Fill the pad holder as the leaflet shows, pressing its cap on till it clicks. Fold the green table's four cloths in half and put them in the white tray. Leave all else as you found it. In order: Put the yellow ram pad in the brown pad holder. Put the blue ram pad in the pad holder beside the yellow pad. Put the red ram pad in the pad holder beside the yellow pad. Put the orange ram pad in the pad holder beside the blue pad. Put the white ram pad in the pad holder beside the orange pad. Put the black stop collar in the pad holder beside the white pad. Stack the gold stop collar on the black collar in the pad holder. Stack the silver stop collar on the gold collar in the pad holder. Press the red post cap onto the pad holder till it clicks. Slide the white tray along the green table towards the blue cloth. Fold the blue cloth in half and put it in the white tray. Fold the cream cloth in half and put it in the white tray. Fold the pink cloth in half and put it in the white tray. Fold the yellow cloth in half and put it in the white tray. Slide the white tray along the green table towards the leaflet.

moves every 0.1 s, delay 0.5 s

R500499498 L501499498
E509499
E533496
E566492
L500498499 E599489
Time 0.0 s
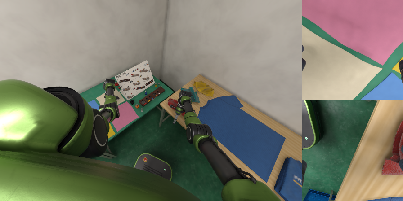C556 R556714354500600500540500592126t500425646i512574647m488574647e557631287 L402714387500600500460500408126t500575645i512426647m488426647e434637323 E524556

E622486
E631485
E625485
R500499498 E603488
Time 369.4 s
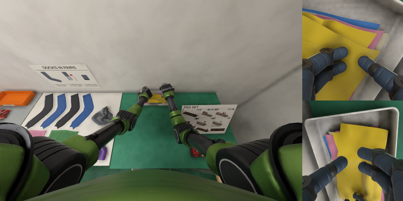C558 R527706398500599514496514401013t500484645i512515647m488515647e543647287 L484724406500597524475477594014t500516645i512485646m488485646e462635303 E500558

L498499497
hold
hold
hold
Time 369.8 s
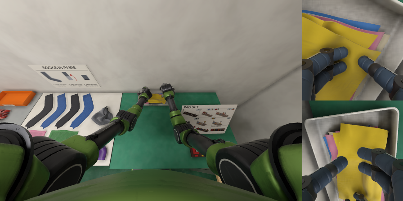C558 R527706398500599514496514401013t500484645i512515647m488515647e543647287 L483724406500597524475477594014t500516645i512485646m488485646e461636302 E500558

L497499497
L495499496500500499500
L494499495
L494498495
L494499494
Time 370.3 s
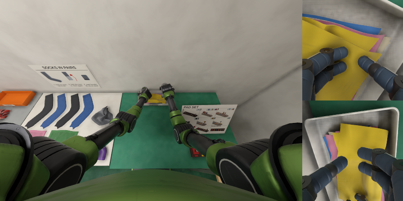C558 R527706398500599514496514401013t500484645i512515647m488515647e543647287 L482724405500597524475477594014t500516645i512485646m488485646e460637301 E500558

L495499495
hold
L498499497
L499499498
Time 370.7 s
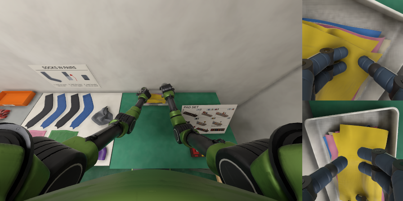C558 R527706398500599514496514401013t500484645i512515647m488515647e543647287 L481724404501597524475477594014t500516645i512485646m488485646e459638300 E500558

hold
hold
hold
hold
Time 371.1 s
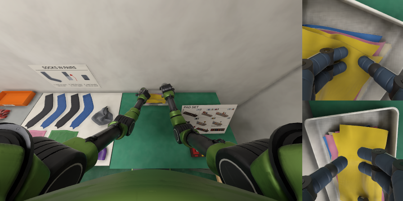C558 R527706398500599514496514401013t500484645i512515647m488515647e543647287 L480724403501597524475477594014t500516645i512485646m488485646e458640297 E500558

L498499497
L497499495501500501500
L496500494
L496499494
L495499493
L495499493
L496499494
L497499495
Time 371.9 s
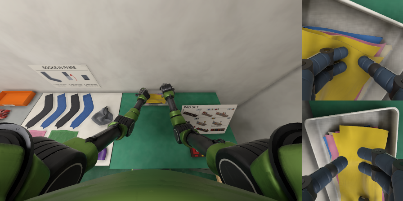C558 R527706398500599514496514401013t500484645i512515647m488515647e543647287 L479724402500597524475477594014t500516645i512485646m488485646e458641296 E500558

hold
L499499498
hold
hold
